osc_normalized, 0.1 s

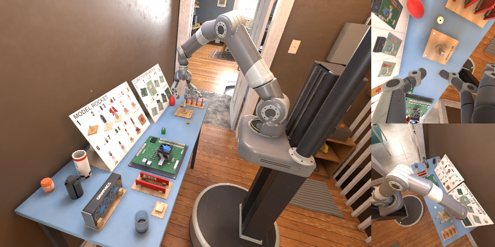R 544 -316 155, -7 10 -99, -94 -34 4, 31, tips 0 -28 176, 30 122 159, 0 26 178, -30 125 157. Base. Camera 283 764 672, 16 -82 -55, -96 -26 11

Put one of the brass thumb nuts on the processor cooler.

[0.015, -0.113, -0.009, 0.002, 0.001, -0.201, 0.58, 0.000, 0.000, 0.000, 0.000, 0.000, 0.000, 0.000, 0.000, 0.000, 0.000, 0.000, 0.000, 0.000, 0.000, 0.000]
